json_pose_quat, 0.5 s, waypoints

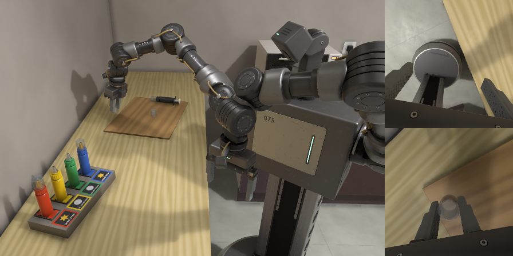R 133 -836 110, 4 -22 -97, -98 -19 0, 29. L 384 -45 213, 0 0 -100, 0 -100 0, 110. Base. Camera 938 256 742, -69 -53 -49, -62 79 1
{"right": {"position": [0.133, -0.836, 0.110], "rotation": [0.073, 0.766, -0.633, 0.085], "gripper": 0.029}, "left": {"position": [0.384, -0.045, 0.213], "rotation": [0.001, -1.000, 0.000, 0.000], "gripper": 0.110}, "base": [0.000, 0.000, 0.000]}

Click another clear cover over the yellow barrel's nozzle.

{"right": {"position": [0.297, -0.736, 0.175], "rotation": [0.063, 0.826, -0.552, 0.091], "gripper": 0.000}}
